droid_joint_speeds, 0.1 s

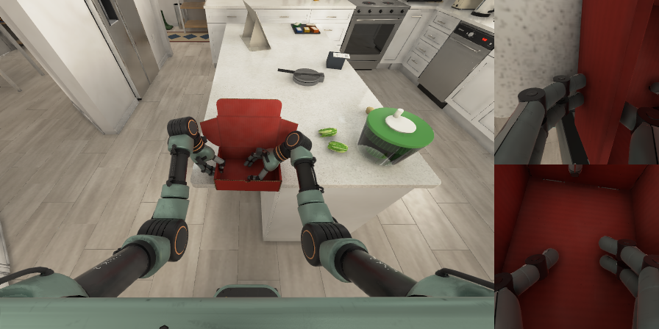R joints 28 -8 72 37 -94 0, 569 -10 21, 3 70 -72, 99 9 13, 44, tips 0 -29 144, 12 32 147, -12 34 146. L joints 30 -6 82 13 -111 96, 561 131 31, 0 -29 -96, -2 -96 29, 5, tips 0 24 144, 12 3 145, -12 2 145. Torso joints 790. Base. Head 0 52. Camera 126 2 631, 62 0 -79, 0 -100 0

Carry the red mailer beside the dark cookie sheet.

[0.02, -0.04, 0.34, -0.02, -0.28, 0.23, 0.61, 0.000, 0.000, 0.000, 0.000, 0.000, 0.000, 0.000, 0.000, 0.000, 0.00, 0.06, 0.01, 0.20, -0.01, 0.05, 1.00, 0.000, 0.000, 0.000, 0.000, 0.000, 0.000, 0.000, 0.000, 0.000, 0.000, 0.000, 0.000, 0.00, 0.00, 0.00]
